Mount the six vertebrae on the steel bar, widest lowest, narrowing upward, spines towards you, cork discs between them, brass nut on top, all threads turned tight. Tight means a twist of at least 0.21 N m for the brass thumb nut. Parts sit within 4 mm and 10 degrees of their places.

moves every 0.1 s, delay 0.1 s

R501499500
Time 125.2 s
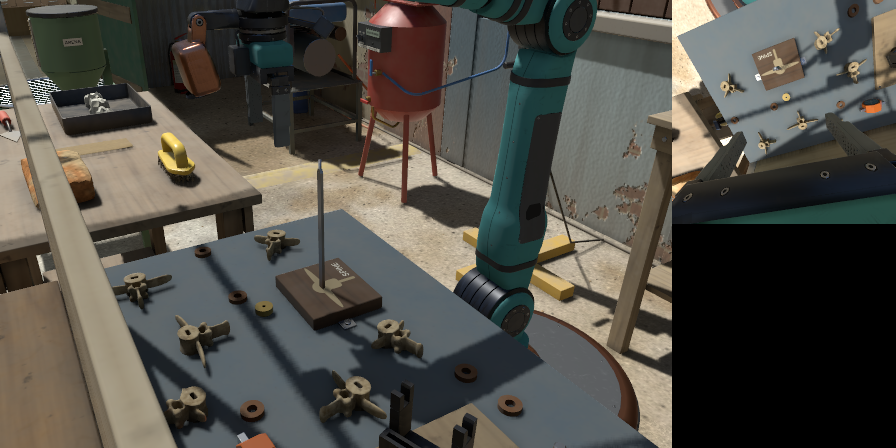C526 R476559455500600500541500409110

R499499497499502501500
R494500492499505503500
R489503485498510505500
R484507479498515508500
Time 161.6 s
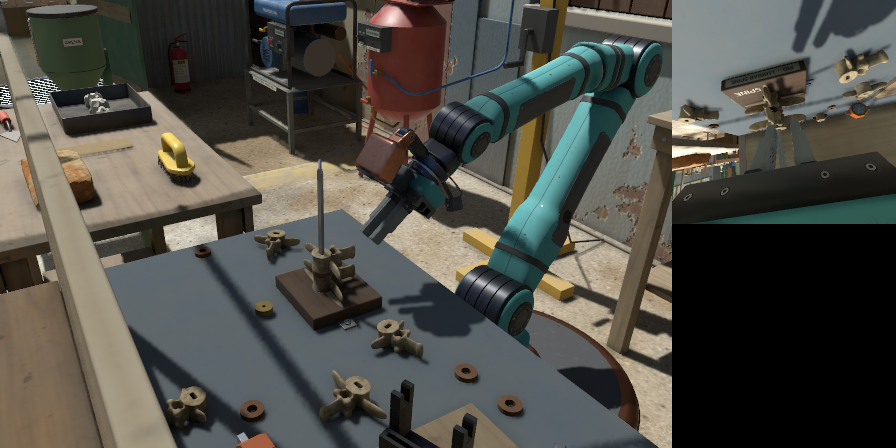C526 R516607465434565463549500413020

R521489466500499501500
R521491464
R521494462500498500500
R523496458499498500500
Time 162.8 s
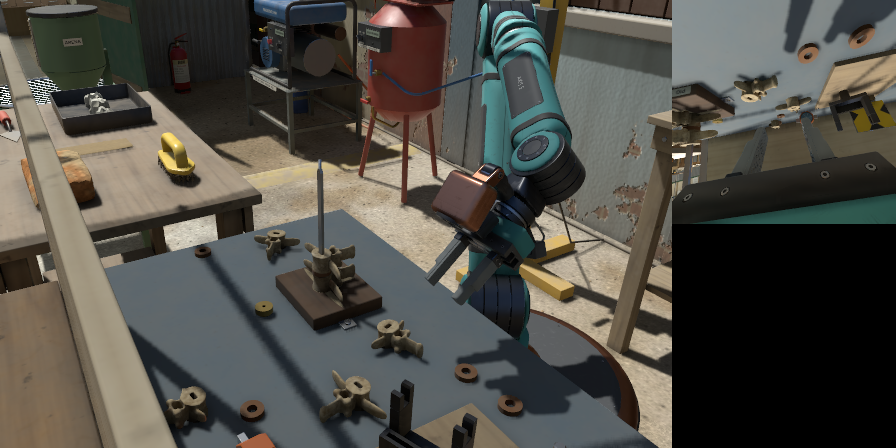C526 R541611422434563459553501415048

R514523475
R508516486
R504508494500499500500
R502503498
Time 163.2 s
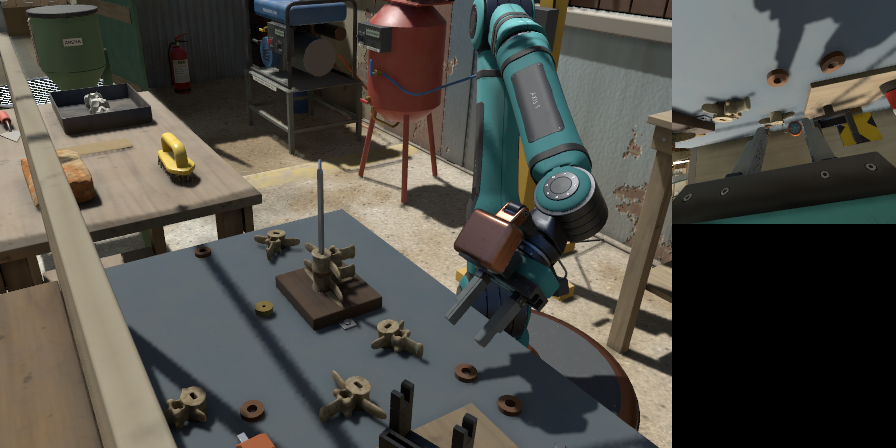C526 R545618413434563458554500416048

hold
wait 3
R502499501
hold
hold
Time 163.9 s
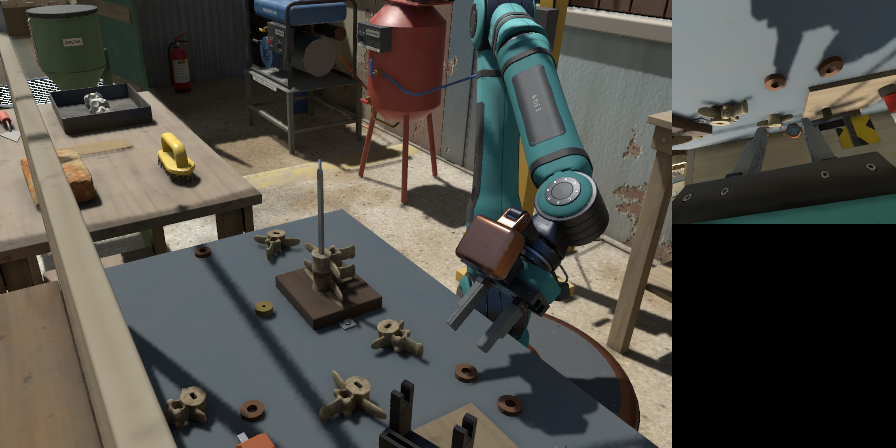C526 R545618413435563458554500416048

hold
R501509500
R501519500
R501529500
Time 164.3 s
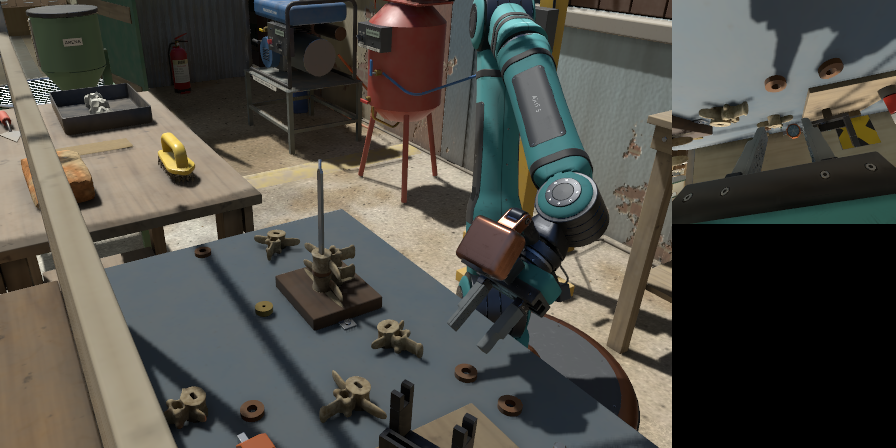C526 R545621413435563458554500416048

R501532500
R501530500
R501525500
R501518500
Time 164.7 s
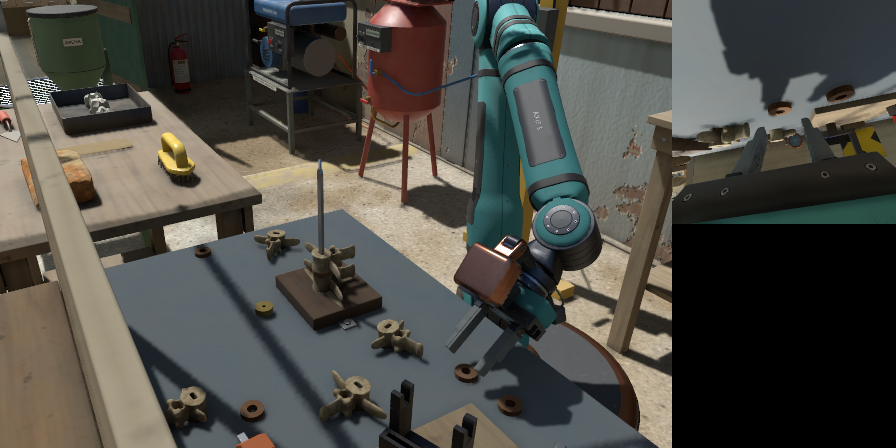C526 R546631413434563458554500416048

R501512501
hold
hold
hold
